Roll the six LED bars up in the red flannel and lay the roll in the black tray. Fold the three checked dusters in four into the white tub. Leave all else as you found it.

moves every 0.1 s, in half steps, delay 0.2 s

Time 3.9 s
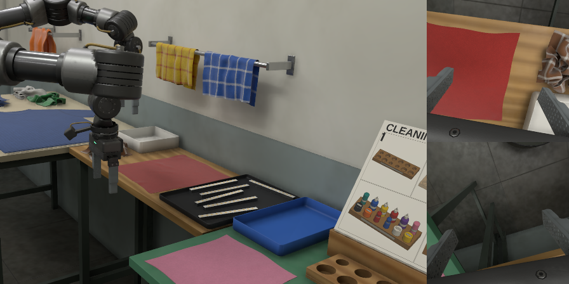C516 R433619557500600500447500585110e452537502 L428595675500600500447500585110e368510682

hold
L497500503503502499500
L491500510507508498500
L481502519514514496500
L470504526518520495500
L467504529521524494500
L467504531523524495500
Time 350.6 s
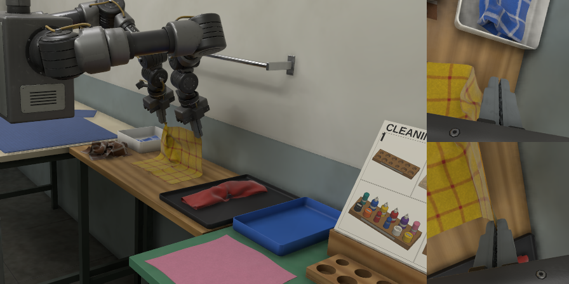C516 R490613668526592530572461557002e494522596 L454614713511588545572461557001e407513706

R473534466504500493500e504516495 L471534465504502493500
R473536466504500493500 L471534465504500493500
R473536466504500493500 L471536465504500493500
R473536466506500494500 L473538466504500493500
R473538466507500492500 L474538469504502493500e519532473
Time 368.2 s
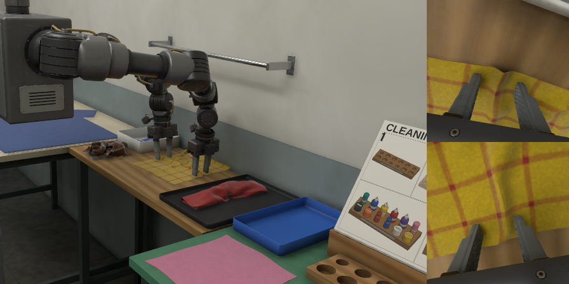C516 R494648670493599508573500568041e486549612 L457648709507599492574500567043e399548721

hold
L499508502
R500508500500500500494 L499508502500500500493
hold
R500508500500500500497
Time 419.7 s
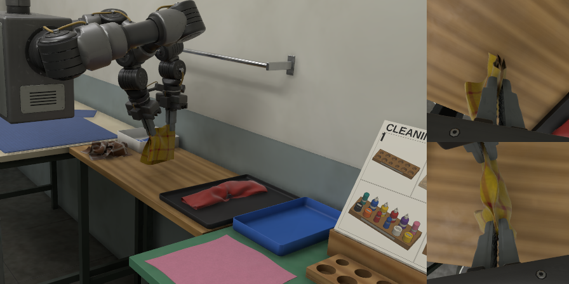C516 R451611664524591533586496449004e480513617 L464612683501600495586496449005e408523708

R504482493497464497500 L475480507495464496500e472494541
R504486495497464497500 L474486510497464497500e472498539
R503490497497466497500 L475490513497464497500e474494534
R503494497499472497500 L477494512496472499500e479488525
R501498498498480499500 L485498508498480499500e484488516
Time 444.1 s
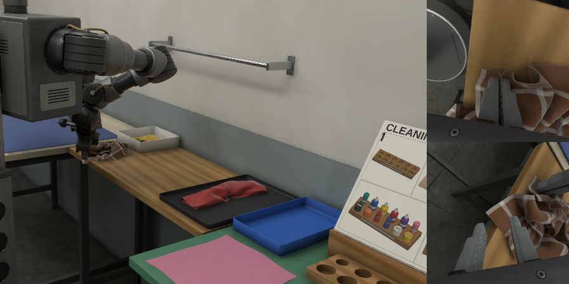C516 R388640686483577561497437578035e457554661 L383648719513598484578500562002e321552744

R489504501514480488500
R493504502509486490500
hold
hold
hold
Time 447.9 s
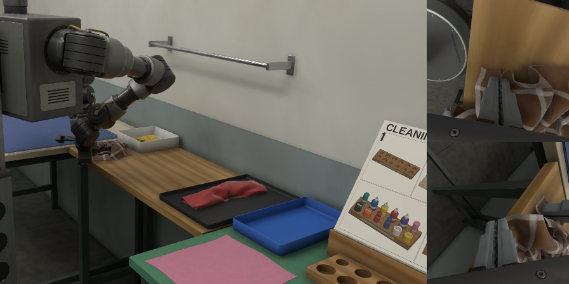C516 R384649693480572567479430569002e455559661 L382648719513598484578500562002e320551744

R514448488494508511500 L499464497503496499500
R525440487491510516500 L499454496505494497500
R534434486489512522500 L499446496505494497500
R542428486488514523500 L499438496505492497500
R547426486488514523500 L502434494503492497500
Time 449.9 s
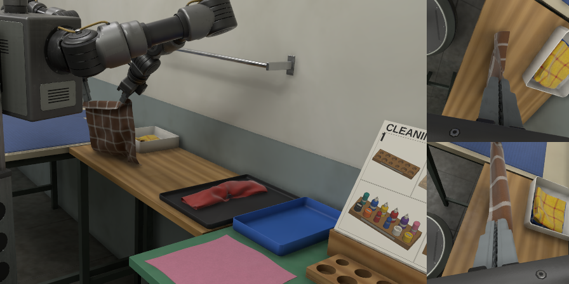C516 R425584681456571555546466582002e502507607 L384593712526596505559480578002e318509741

R522464497494508513500e507488460 L502466494503494499500
R513482500
hold
L497502503
hold
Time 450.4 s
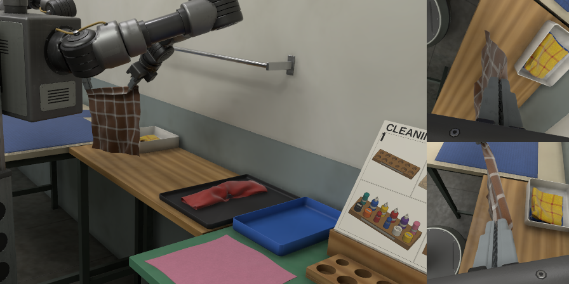C516 R430573680451568554555476580002e504504598 L386584710529595509555476580002e319501739

hold
hold
B500500496
B500500483
R503502497 B500500464
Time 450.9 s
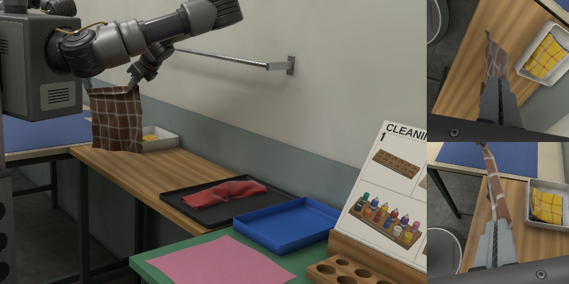C516 R430573680451568554555476580002e504504598 L386584710528595509555476580002e320501739

L500502500 B500500448
R509502492500502500500 B500500438
B500500435
B500500437
B500500448
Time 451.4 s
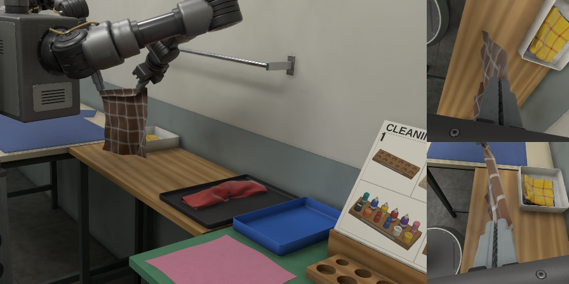C516 R442573666460568561567476570002e501504570 L404584703530595504567476570002e346501743

B500500463
R499500502 B500500481
hold
R499502502 L493504508
R499502502
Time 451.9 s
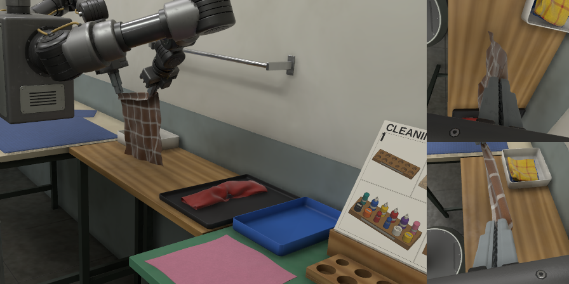C516 R451573653469568566576476560002e496504553 L418583695530595500576476560002e362501742

hold
L497502501
hold
hold
hold
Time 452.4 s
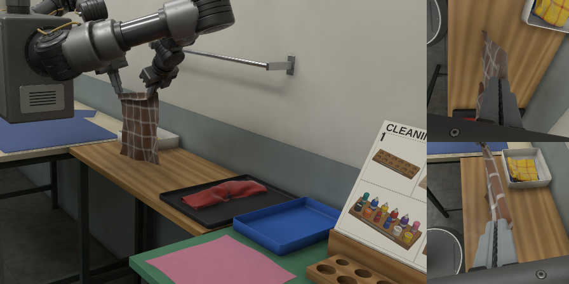C516 R451573654469568566576477560002e497504554 L417584695530595500576476561002e362501743

R500500500500500500500 L500500500500500500500
R500500500 L500500500
hold
hold
hold
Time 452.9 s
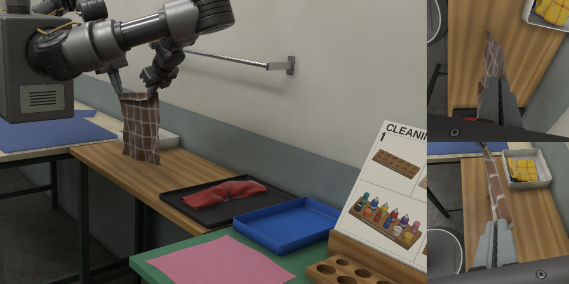C516 R450573654468568566576477560002e497504554 L417583695530595500576476561002e362501743

hold
hold
hold
hold
hold
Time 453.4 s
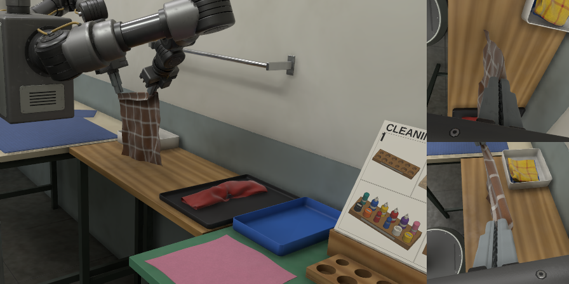C516 R451573654468568566576477560002e497504554 L417583695530595500576476561002e362501743

hold
hold
hold
hold
hold
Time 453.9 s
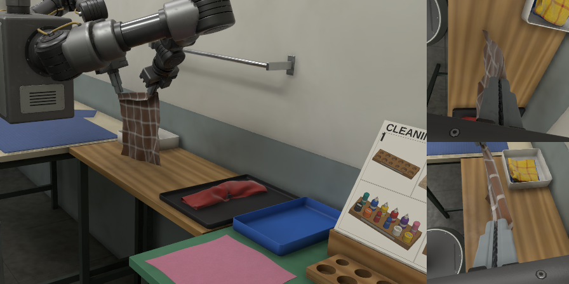C516 R451573654468568566576477560002e497504554 L417583695530595500576476561002e362501743

hold
hold
hold
hold
hold
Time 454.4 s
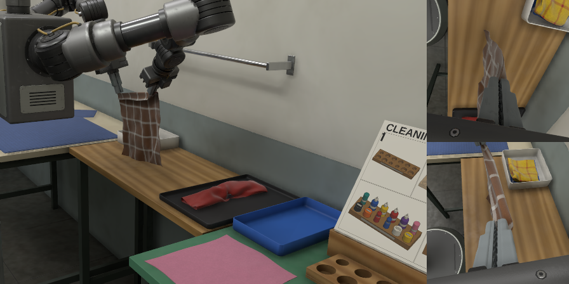C516 R451573654468568566576477560002e497504554 L417583695530595500576476561002e362501743

hold
hold
hold
hold
R499502497 L497502501
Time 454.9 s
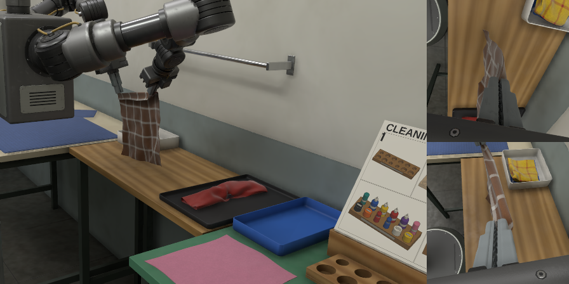C516 R451573654468568566576477560002e497504554 L417583695530595500576476561002e362501743

R497504489 L496502492
R495510477 L494502479
R495516465 L494504467
R495522456499500497500 L495504458
R497526457 L497506459501500503500
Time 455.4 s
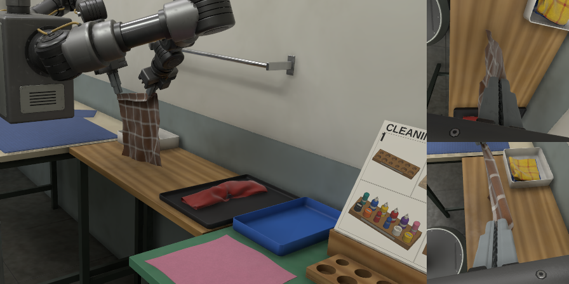C516 R450575651468568566576477560002e497506551 L417584692530595500576476561002e365500741

R501528465499500497500 L501508465
R506528477 L506514475502500501500
R509530484501500498500 L509518484
R513530492 L513524494503500499500
R518532497501500496500 L515528499503500499500
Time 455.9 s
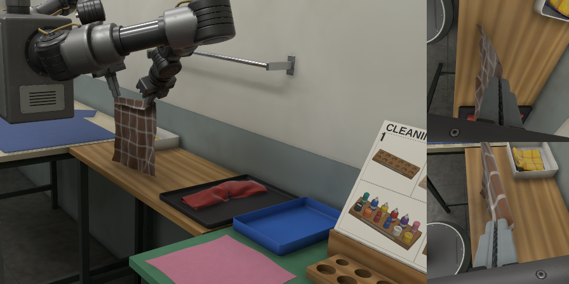C516 R450581643469569566576476561002e498511545 L417586684530596501576476561002e373500736

R520534504e506522502 L518534504503500497500
R522536511503502497500e506522508 L522536511
R527536519 L527538521503500497500
R534538526503500497500 L533538528
R541540530 L540540532503500497500
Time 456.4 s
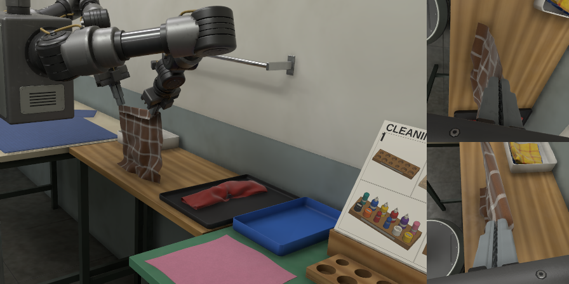C516 R455589644471568567576473560002e499517545 L422594686531595503575473560002e378507736

R545542531501500496500 L543540535e503540511
R542542533501502496500 L541542534503500497500e503538509
R540542532501502496500 L538542533503500497500
R539542529501502496500 L538544531
R539542529501502496500 L538544531501500496500
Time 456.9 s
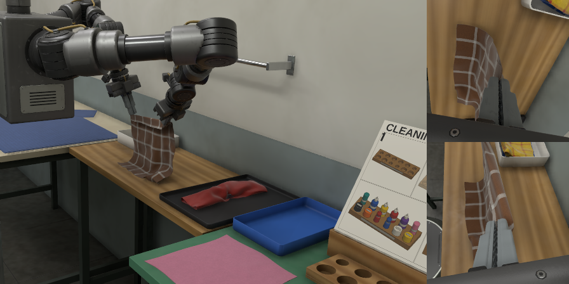C516 R465599652472568568575471560002e501524551 L432604693533594505575471559002e379517738

R539544529501502496500 L538546531504500495500
R539546529499502496500 L538546531
R539546529500500494500 L538546531503500497500
R539546529 L538544531501500496500
R539546529501502496500e502524532 L536544531503500497500
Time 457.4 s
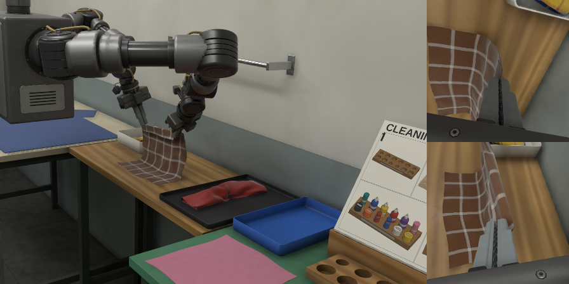C516 R474610660475569568574468559002e502531558 L441615701535593506574468559002e380528740

R537542529501502496500 L536542531503500497500
R538542527500502494500 L537542529503500497500
R538544527500502494500 L537544529
R539542529499504496500 L536542531503500497500
R541542530499504496500 L538540531
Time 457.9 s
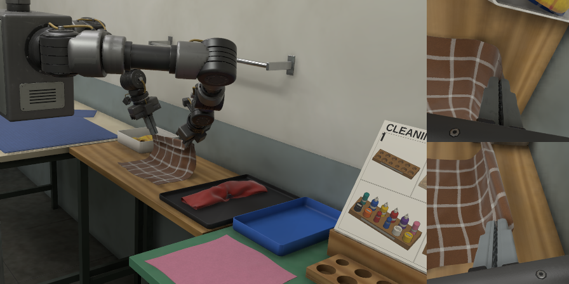C516 R483621667478569569573465559002e502537567 L450625708537593507574466558002e381536739

R539540529497502495500 L537538529501500496500
R538538527498502493500 L533536528501500496500
R534536526 L530532524503500497500e511520491
R532534525499502496500 L527528521503500497500e514512490
R531530523499502496500 L524522518e511512491
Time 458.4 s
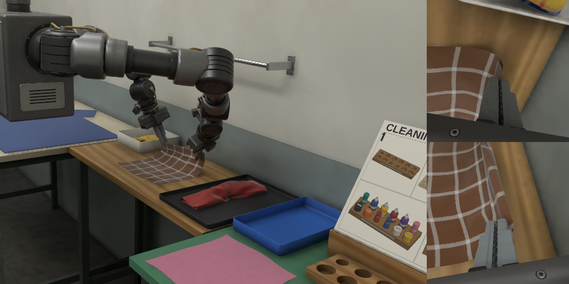C516 R492631674481571568573463558002e501544575 L458635714539592509573464558002e384544737

R529528520499504496500 L520518517
R527526519497504495500 L517518514501500498500
R524524518497502495500 L513514513503500497500
R519518513 L510510509
R512512508499502496500 L506506506
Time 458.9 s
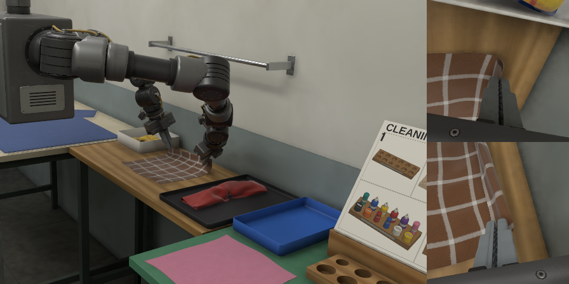C516 R499638679484572567572462558002e499549582 L463640718540591510572462557002e386547735

R508504502
hold
hold
hold
hold
R505502504 L504502506
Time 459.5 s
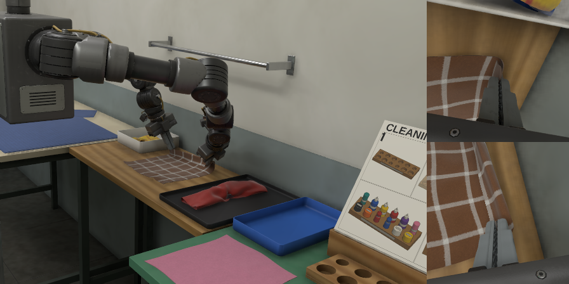C516 R500639680486573567572461557002e498551584 L464641719541591510572461557002e386548735

R510504508498502499500 L510504509
R517508514496502499500 L517506514
R522510516497502497500 L520508517
R520510515497502497500 L520508517500498500500
R515506511 L513506513
L506500506
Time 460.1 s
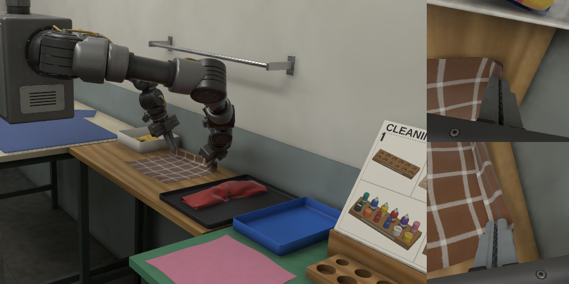C516 R504641683487574566572461558002e496552588 L467642721541591510572461557002e388549733

hold
L500498500
hold
hold
R503500499500502500528 L498500499500500500528
hold
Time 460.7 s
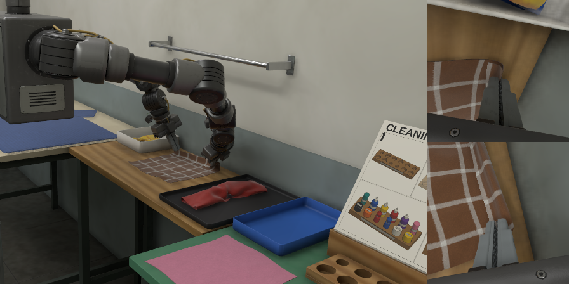C516 R505642684488574566572461557002e496553589 L469643723541591510572461558002e389550732

R500498500
R497498501
hold
hold
hold
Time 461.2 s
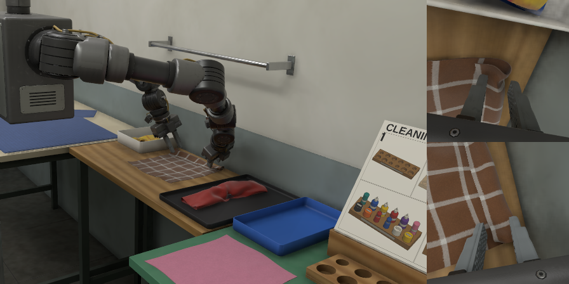C516 R505642684488574566573461557030e496552589 L469643723541591510572461558030e388550732

hold
hold
hold
R498500499
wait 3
R501486496496500499500 L499488502499500502500
R504472493493502496503 L499476502499500504504
R506458489489504494500e506442502 L499462502499500504500
R503458484485504495505e504438508 L496458499500500506509
R501470484478504495500e499454515 L493468496497498510500
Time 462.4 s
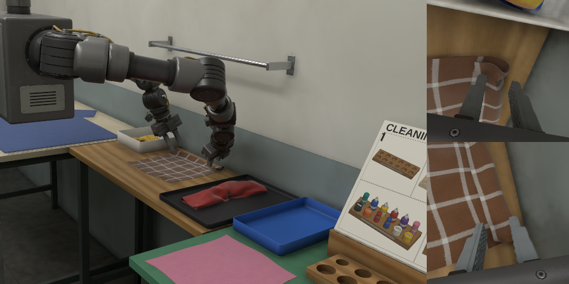C516 R505638683490576564572462557033e497547589 L469640723540591510572462558033e389547733

R494486485476504496507e496472520 L492482493494498513506
R485496482473504500500e493478527 L485496489491496514500
R480498479473504500506 L478498482491496514506
R473500474471502499500 L472498476493496516500
R469500473471502499505 L467498472491498516506
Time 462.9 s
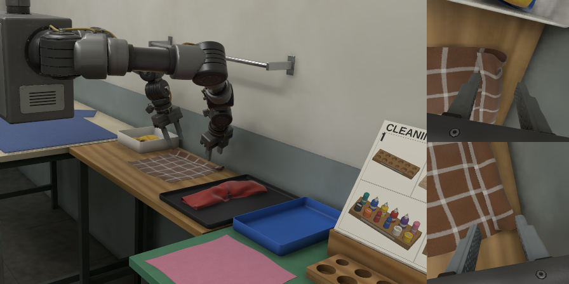C516 R504633679494587549574470561051e496539593 L467635721531595507574471561051e391543731

R467500472470502501500 L467498472491498516500
R471500474472502501500 L470502476491496516500
R471510478473502500500 L474510477491496516500
R473522479475500500505 L476520477491498516504
R471534478474500502500e478520543 L476530477489498515500e515512486
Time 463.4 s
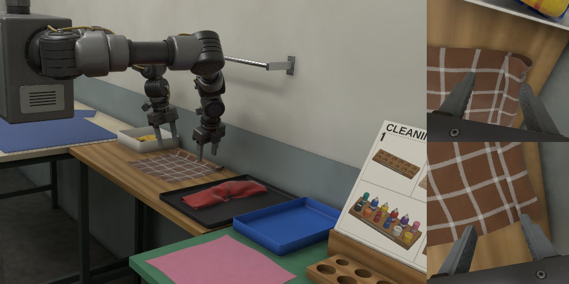C516 R497634673494596528575485565056e492533602 L459635715519598500575485564057e392542730

R473542479476500503500 L475538479489498515500
R478538484480500502500 L480534485492498512500
R485528489485500499500 L487526487496500507500
R491514495492500499500 L494512494499500504500
hold
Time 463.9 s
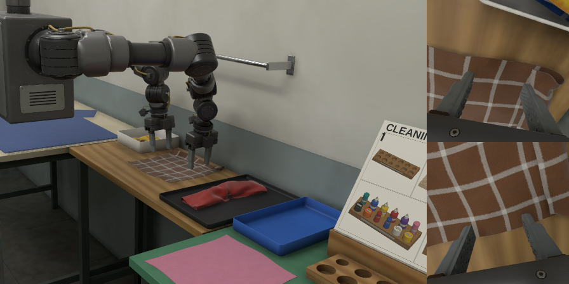C516 R491642668493599510575498566061e487538611 L454642710508599493575499566061e395546727

R498500499
hold
hold
hold
R506500506500498500500 L504500501
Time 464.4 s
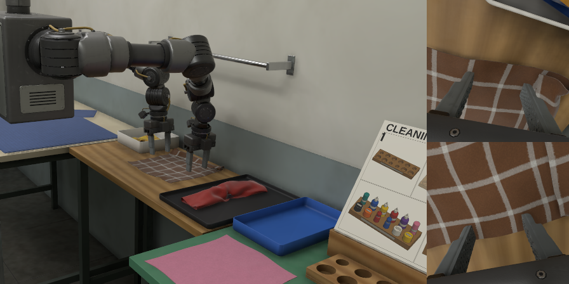C516 R490643668494600508575500566061e487538611 L453643710506600492575500566061e395547727

R513502511500496500500 L508500502500498500495
R518506516499494502500e487520513 L513504506498496499500
R520508517499492502500e487524515 L513508506498494499493
R512514514 L511514506
R508516509502496501500 L506516502501496498500
R503518503 L502518501
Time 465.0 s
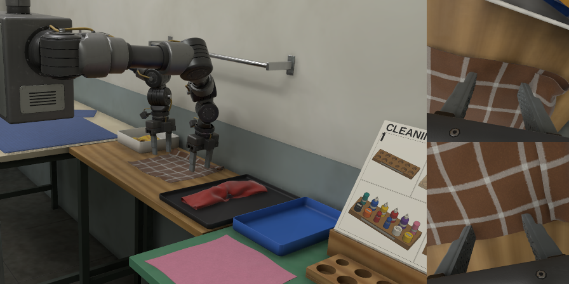C516 R494644671492599507572501570061e484542615 L456644711507599492573501568054e396548725

R502514501 L500514500
R500510500 L500510500
hold
hold
hold
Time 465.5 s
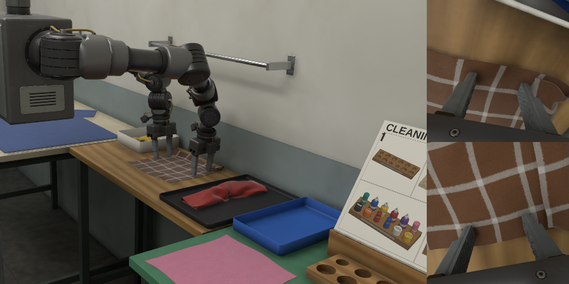C516 R494647672492599508571500570061e484545615 L456647711508599492572500569054e396551725

R498500499
R500502500 L500502500
R500506500 L500506500
R500508500 L501508498
R497508501498500499497 L501508498
L501510498
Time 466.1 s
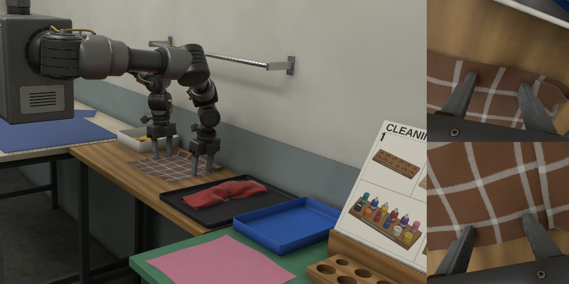C516 R494648672492599508571500570061e483545616 L456648711508599492572500569054e396551724

R500508500500498500490 L502508501500500500493
R500506500
L500508500500500500492
R500508500
R500508500500500500492 L500508500500500500492
